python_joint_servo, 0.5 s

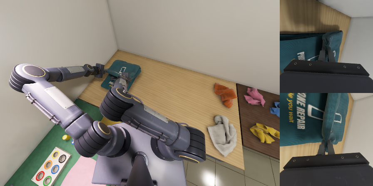R joints -73 83 -48 84 -4 12 154, 553 141 887, 70 -2 -72, 72 -2 70, 7. L joints 43 48 27 89 -7 9 -142, 628 344 888, 66 -24 -71, 67 -25 70, 7. Torso joints 547. Base. Head 3 60. Camera 39 6 1544, 49 2 -87, 5 -100 0
right.servo_j([-1.270, 1.455, -0.833, 1.470, -0.069, 0.218, 2.686])
right.gripper.move(0.007)
left.servo_j([0.752, 0.846, 0.471, 1.550, -0.123, 0.149, -2.484])
left.gripper.move(0.007)
torso.move(0.547)
base.move(0.000, 0.000, 0.000)
head.move(0.051, 1.052)

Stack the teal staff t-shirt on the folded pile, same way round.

right.servo_j([-1.316, 1.500, -0.801, 1.498, 0.065, 0.210, 2.608])
right.gripper.move(0.004)
left.servo_j([0.809, 0.852, 0.451, 1.622, -0.154, 0.115, -2.504])
left.gripper.move(0.004)
head.move(0.054, 1.052)
